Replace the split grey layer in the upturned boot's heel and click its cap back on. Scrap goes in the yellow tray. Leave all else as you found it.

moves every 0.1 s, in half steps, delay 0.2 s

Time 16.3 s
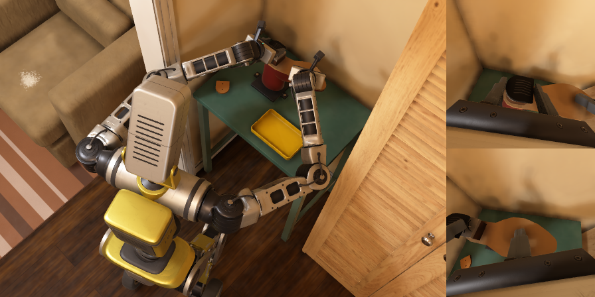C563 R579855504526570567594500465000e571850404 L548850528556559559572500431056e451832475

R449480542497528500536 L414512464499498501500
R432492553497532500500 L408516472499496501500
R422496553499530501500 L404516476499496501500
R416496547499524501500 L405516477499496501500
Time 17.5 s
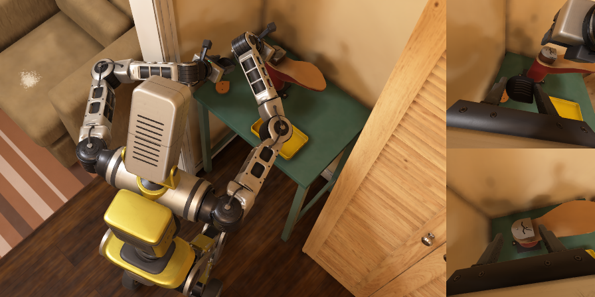C563 R546849525548572550572500431073e543834434 L505853513553559561575500434056e407839491

hold
R504506504
R509514508
R516526515
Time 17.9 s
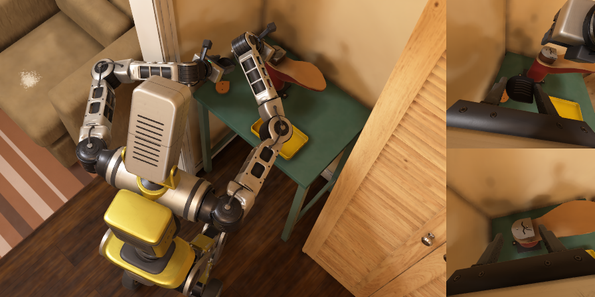C563 R546849525548572551572500431073e543834434 L505853513553559561575500434056e407839491

R520536520
R517534519
R512526513
R508518509
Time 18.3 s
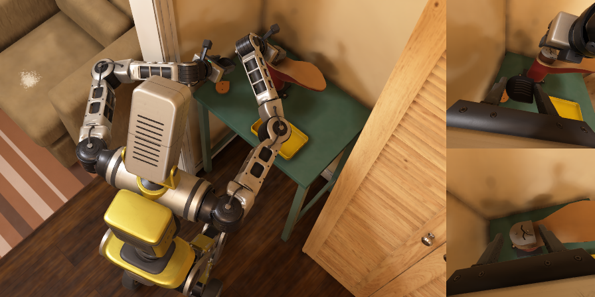C563 R550855529548572550572500431073e542836435 L506853513553559561575500434056e407839491

R505516506
R503510503
hold
hold
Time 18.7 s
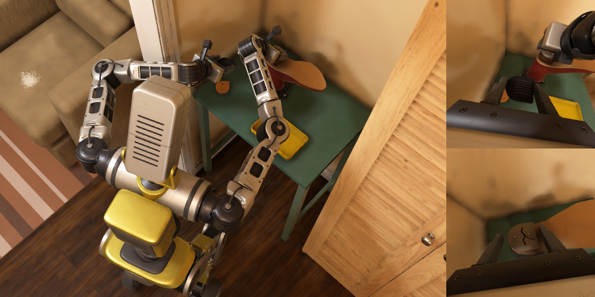C563 R551859531548572551573500431073e541838435 L506853513553559561575500434056e407839491

R500500500500500500460
R500500500500500500460
R500500500500500500460
R500500500500500500490
R500500500500500500490
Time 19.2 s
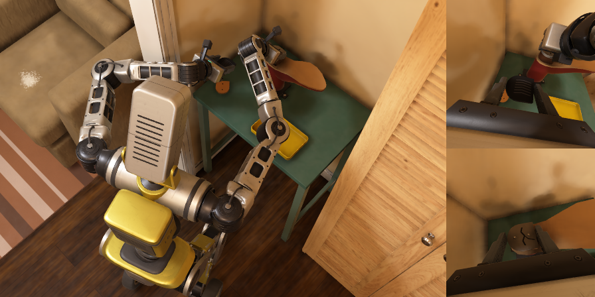C563 R551860531548572551573500431056e541838435 L506853513553559561575500434056e407839491

R499500499500500500490
hold
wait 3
R500490500
R500476500
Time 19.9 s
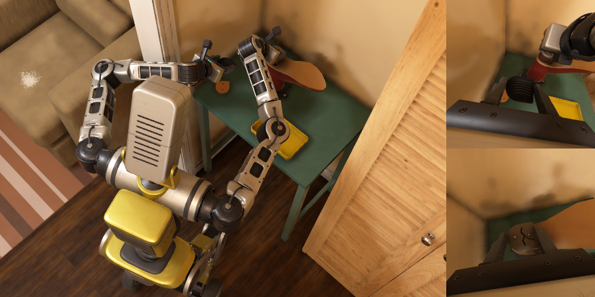C563 R551860531548571551573500431056e542838435 L506853513553559561575500434056e407839491

R500458497
R498456491
R489464467500494500500
R481478434500488500500
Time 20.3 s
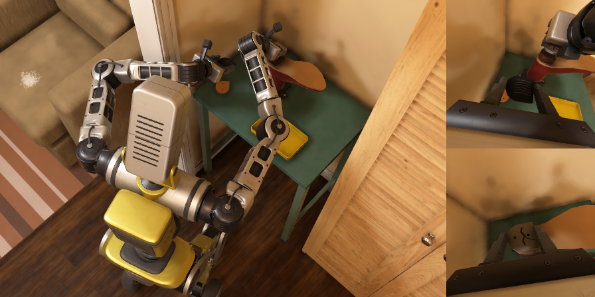C563 R551853530548572551573500431056e541835435 L505853513553559561575500434056e407839491

R482502414499484501500 L500500500
R483524408499482501500
R488542411499482501500
R495554416499484501500
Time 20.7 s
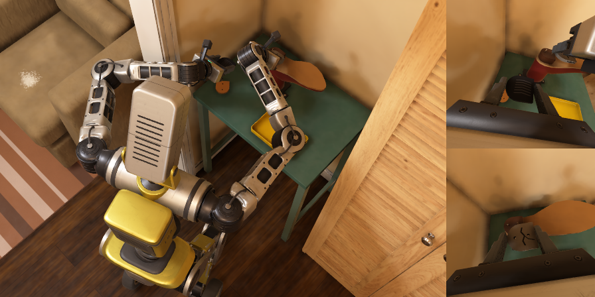C563 R548851515543571555579500439056e553837428 L505853513553559561575500434056e407839491

R500566425499484501500
R506574431499484501500
R509580438499486501500
R512584444500488500500
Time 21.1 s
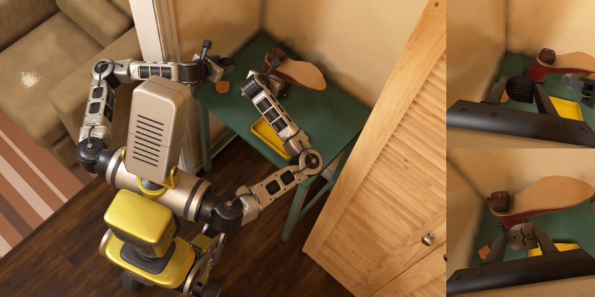C563 R546861500536571560585500448056e566847413 L505853513553559561575500434056e407839491

R515586447499488499500
R516586451499488501500
R517580458499490501500
R516574464500492500500
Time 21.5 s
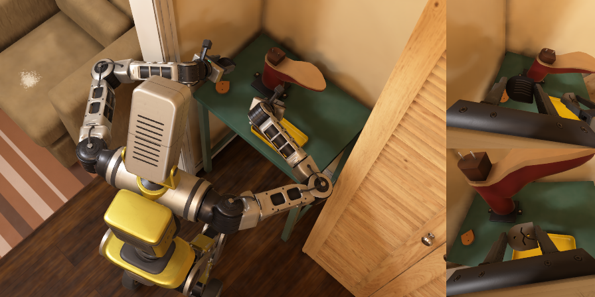C563 R550881486530572563591500458056e574856396 L505853513553559561575500434056e407839491

R513554475500494500500
R508534485
R502516493500498500500
hold
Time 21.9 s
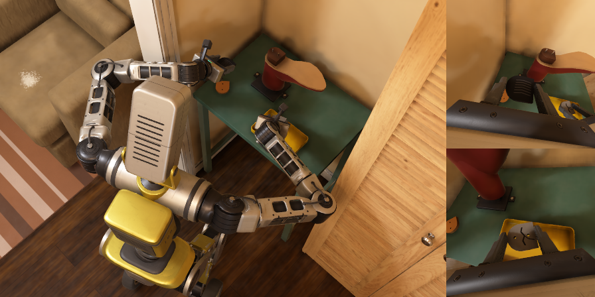C563 R553895479526572565593500463056e576860383 L505853513553559561575500434056e407839491

hold
R500508500
R500520500
R499538499
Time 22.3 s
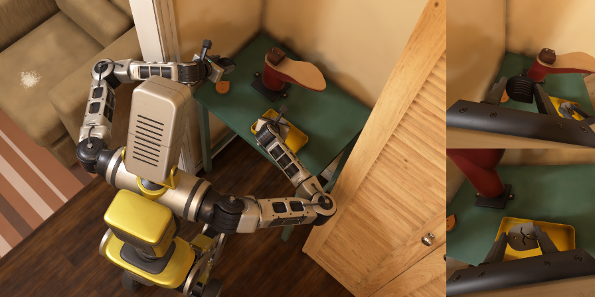C563 R553897478525572565593500463056e576861381 L505853513553559561575500434056e407839491

R499548499
R499544499
R499534499
R499524499
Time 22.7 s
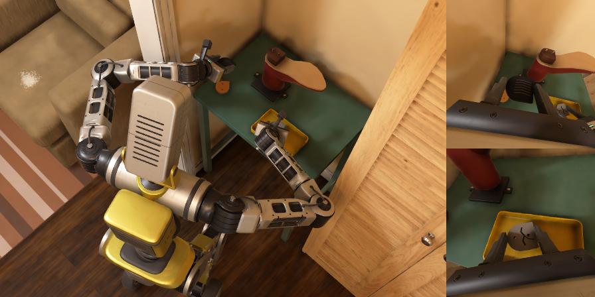C563 R553905478526572565593500463056e575864380 L505853513553559561575500434056e407839491

R499518499500500500517
R500508500
R500502500
hold
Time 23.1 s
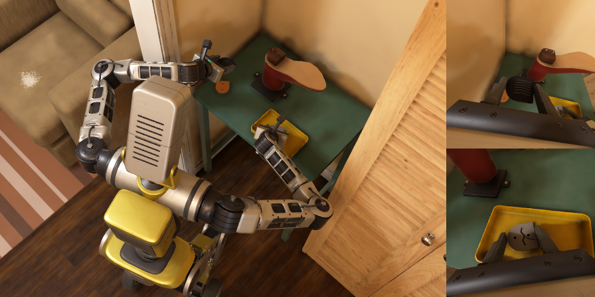C563 R552910478526572565593500463072e574866380 L505853513553559561575500434056e407839491

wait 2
R500486500
R499470501e505482506
R491450508
R476440516
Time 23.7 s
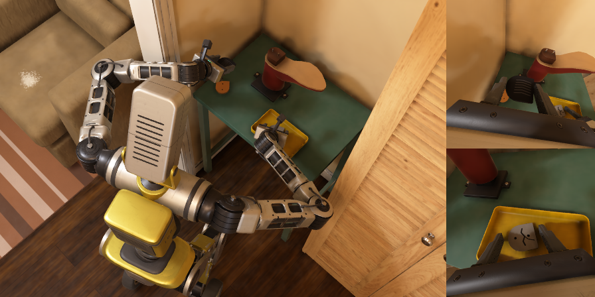C563 R552908478525572565593500463073e575866380 L505853513553559561575500434056e407839491

R445458535500496500500
R423486552500494500500
R411504560500492500500
R411512560501490499500e454520581
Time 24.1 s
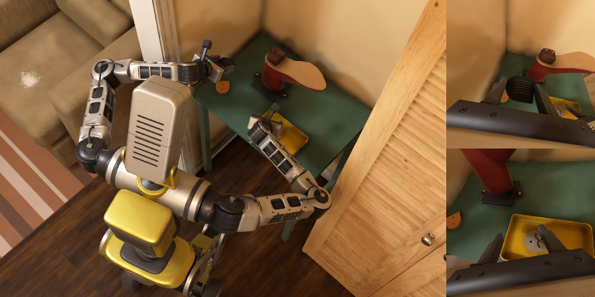C563 R544899483524572565594500465073e574864387 L505853513553559561575500434056e407839491

R411518560501488499500e452516575
R413522561500488500500e446516572
R414526560500488500500
R417524560501488501500
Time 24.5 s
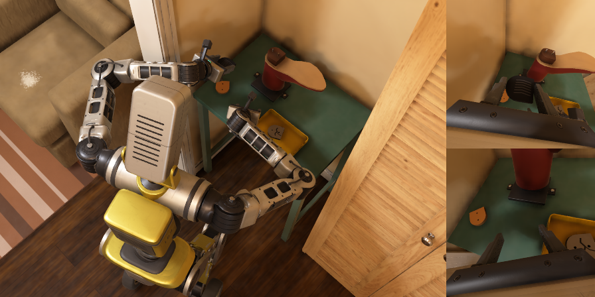C563 R527901495520571567596500471073e564868405 L505853513553559561575500434056e407839491

R421518559501488501500
R430512557503488500500
R452506542503492500500
R473502527503494500500
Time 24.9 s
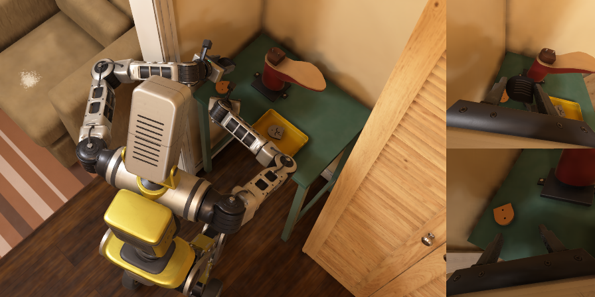C563 R506907510513571569598500481073e550872419 L505853513553559561575500434056e407839491

R488500513
hold
hold
R501500499
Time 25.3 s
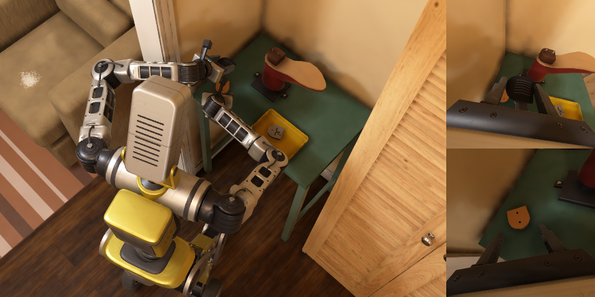C563 R500907516511570570599500485073e544872424 L505853513553559561575500434056e407839491

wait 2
R501502510500502500500
R503504521
R505506533
R506510540500502500500
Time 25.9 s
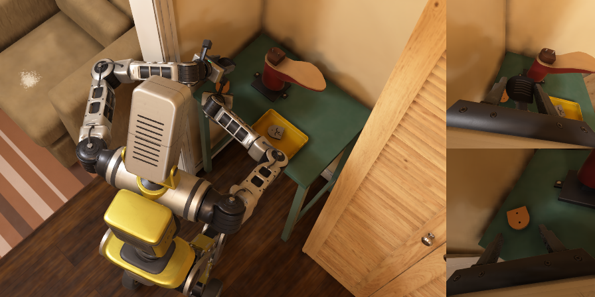C563 R501907516511570570599500484073e543872425 L505853513553559561575500434056e407839491

R506512540
R505512533
R504510523
R503508516
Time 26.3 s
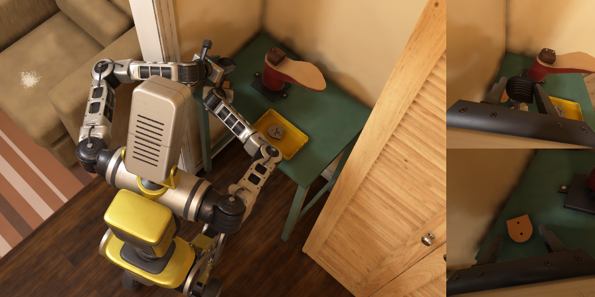C563 R502910524512571570599500483073e538871428 L505853513553559561575500434056e407839491

R499504508
hold
hold
R501500499500500500460
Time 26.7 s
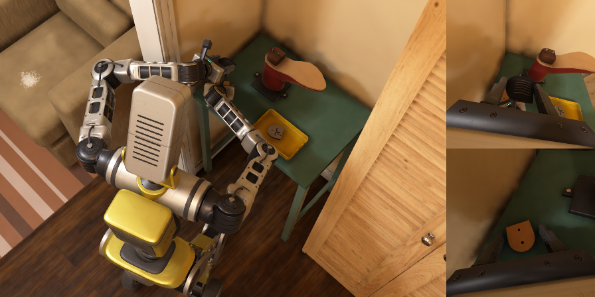C563 R503911528512570570599500483073e535870430 L505853513553559561575500434056e407839491

R503500500500500500460
R500500500500500500460
R500502500500500500490
R500502500500500500490
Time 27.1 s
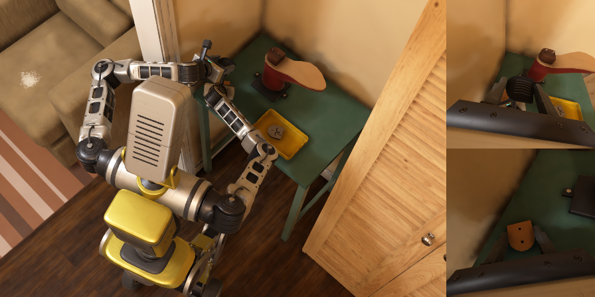C563 R503911528512570570599500483053e536870430 L505853513553559561575500434056e407839491

R500500500500500500490
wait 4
R499496490
R500490479500502500500
R509490474497512500500e517486498
R520492474497526500500e512476505
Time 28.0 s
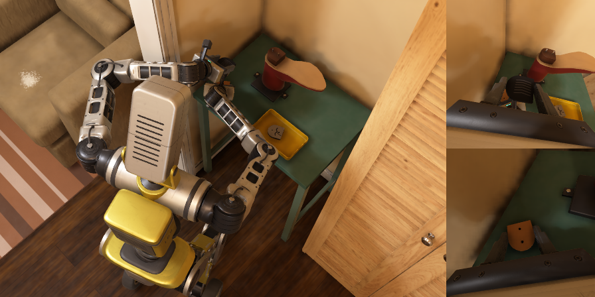C563 R503911528512570570599500483053e536870429 L505853513553559561575500434056e407839491

R534496478497538500500e503472513
R542498481499546501500e496468517
R541494477500548500500e495466518
R536494468501544499500e498468515
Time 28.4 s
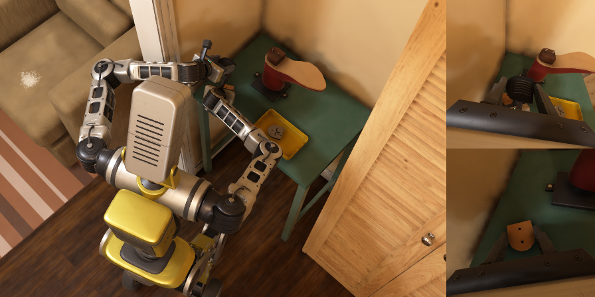C563 R507909522524571566594500466053e539867430 L505853513553559561575500434056e407839491

R526500469501532499500e499480508
R515504478501522499500e498490504
R508512488e497492505
R502516496499504499520e497494503
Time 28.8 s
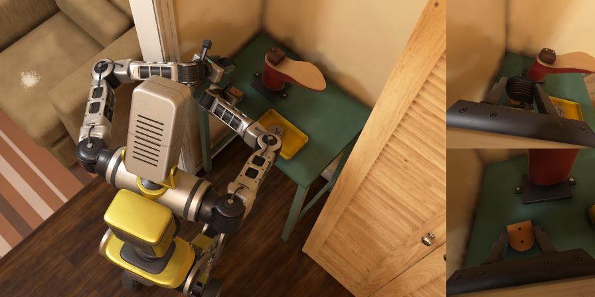C563 R515909516544571556579500438053e539860432 L505853513553559561575500434056e407839491

R500512500
hold
hold
hold
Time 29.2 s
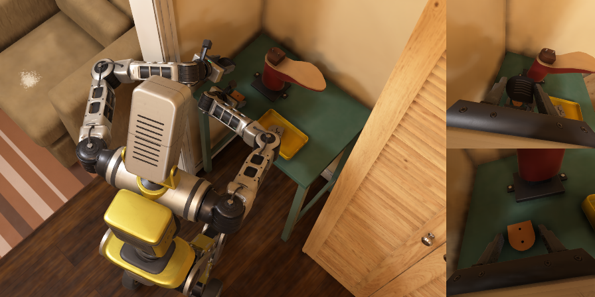C563 R516911514547570553575500434073e538859433 L505853513553559561575500434056e407839491

hold
R500488500500498500500
R500478500500494500500e516474500
R500480500500480500500e530466495
R500490500499466501500e544474483
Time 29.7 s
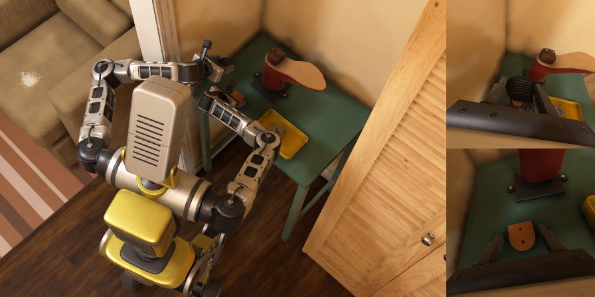C563 R516910514547570554576500435073e538859433 L505853513553559561575500434056e407839491

R500496500499456501500
R497500500500452500500
R497500500500450500500
R500498500499450501500
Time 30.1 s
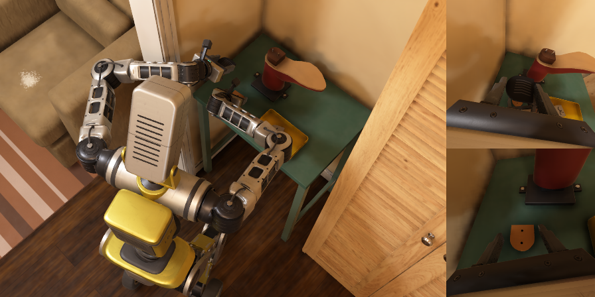C563 R515908514530571564591499458073e547853430 L505853513553559561575500434056e407839491

R500498500499450501500
R497500500499450501500
R499500499499450501500
R499500499500450500500
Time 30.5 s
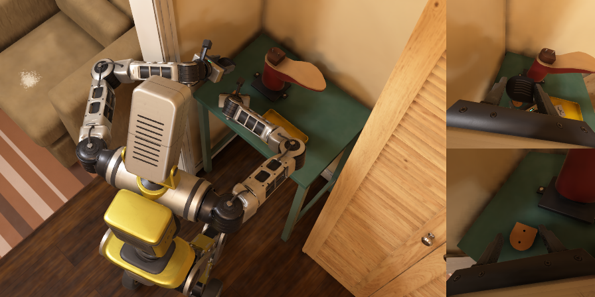C563 R515907514504571570600500495073e557851423 L505853513553559561575500434056e407839491

R497500497500450500500
R499498499500452500500
R501498499500456500500
R499498499499458499500
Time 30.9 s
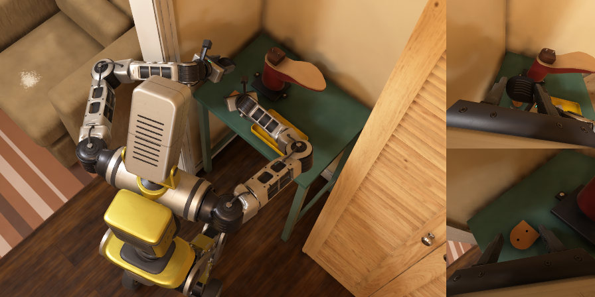C563 R515907514477571566594500533073e561846419 L505853513553559561575500434056e407839491

R497498497499458499500
R496500496500458500500
R497500497500464500500
R497500497500474500500
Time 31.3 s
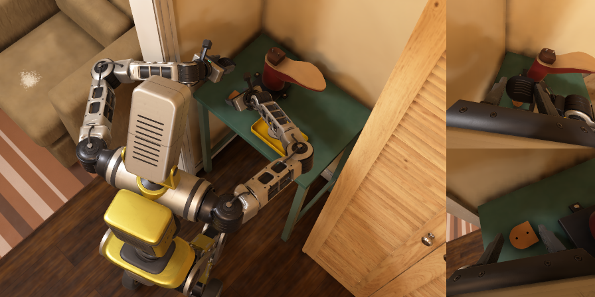C563 R515907514460572557582500557073e562847418 L505853513553559561575500434056e407839491

R497500497500484500500
hold
hold
hold
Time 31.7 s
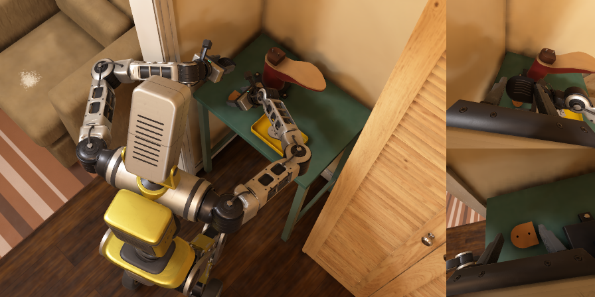C563 R514907513449572547568500573073e560852419 L505853513553559561575500434056e407839491

R500506503500498500500
R500512506500496500500
R498516504
R497514503501498501500
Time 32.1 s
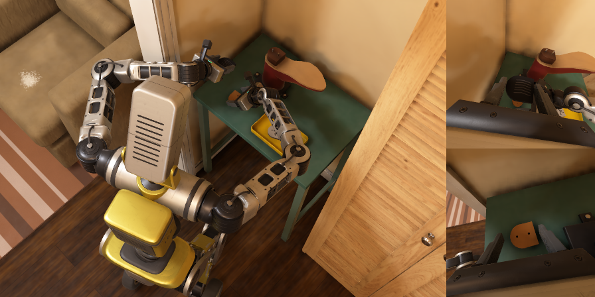C563 R514908513449572547567500574073e560853419 L505853513553559561575500434056e407839491

R498514504
R498512504500498500500
R497506503
hold
